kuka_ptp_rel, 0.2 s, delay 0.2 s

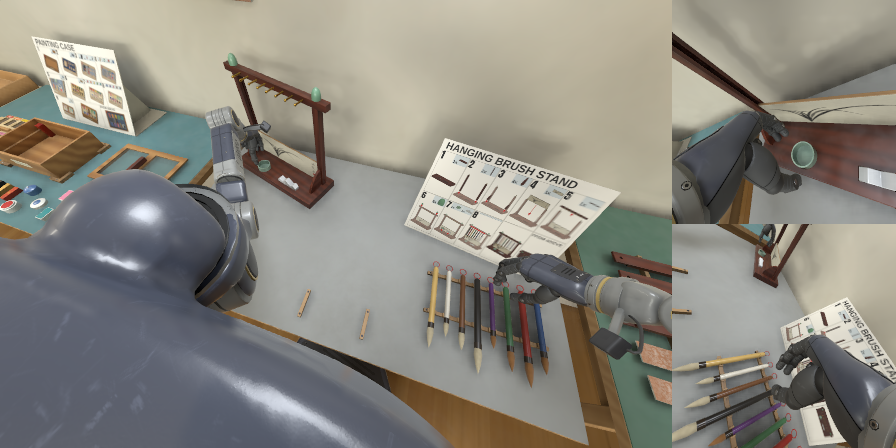R joints 74 61 -83 108 86 -71 -32, 422 -196 187, 0 5 -100, 49 87 5, 23, tips 15 28 125, 24 66 126, 6 66 126, -10 40 66, -21 39 60. L joints 56 49 -9 52 15 -65 -14, 493 661 102, 0 -1 -100, -81 -59 1, 62, tips 15 -8 124, 24 -85 126, 7 -85 126, -10 -40 66, -22 -39 60. Torso joints 569. Base. Head 34 57. Camera 91 39 676, 45 30 -84, 55 -83 0

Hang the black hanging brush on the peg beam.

R: PTP_REL {A1 -1.31, A2 -1.40, A3 -0.90, A4 -5.22, A5 2.95, A6 -2.91, A7 -11.85}
R: GRIP(22.6)
L: GRIP(62.1)
